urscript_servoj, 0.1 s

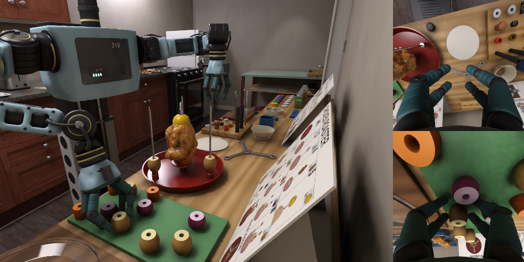R joints 66 68 -93 123 46 -63 -23, 446 -249 835, 38 0 -93, 2 100 0, 36, tips 18 -26 131, 19 27 131, -19 27 131, -19 -27 131. L joints 99 71 -90 122 97 -96 -43, 397 267 1021, 0 0 -100, 7 100 0, 27, tips 18 21 131, 19 -22 131, -19 -21 131, -19 21 131. Torso joints 703. Base. Camera 856 -477 1197, -57 75 -34, 80 60 -2
servoj([1.1445, 1.1871, -1.6302, 2.1415, 0.8073, -1.1034, -0.3962]) # right
rq_move(173) # right
set_thumb([0.018, -0.026, 0.131]) # right
set_index([0.019, 0.027, 0.131]) # right
set_middle([-0.019, 0.027, 0.131]) # right
set_ring([-0.019, -0.027, 0.131]) # right
servoj([1.7207, 1.2389, -1.5642, 2.1343, 1.6894, -1.6687, -0.7439]) # left
rq_move(194) # left
set_thumb([0.018, 0.021, 0.131]) # left
set_index([0.019, -0.022, 0.131]) # left
set_middle([-0.019, -0.021, 0.131]) # left
set_ring([-0.019, 0.021, 0.131]) # left
set_torso([0.703])
set_base([0.000, 0.000, 0.0000])

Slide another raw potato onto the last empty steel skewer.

rq_move(175) # right
set_index([0.019, 0.025, 0.131]) # right
set_middle([-0.019, 0.022, 0.132]) # right
set_ring([-0.019, -0.023, 0.131]) # right
rq_move(195) # left
set_thumb([0.018, 0.021, 0.132]) # left
set_index([0.019, -0.021, 0.132]) # left
set_middle([-0.019, -0.021, 0.132]) # left
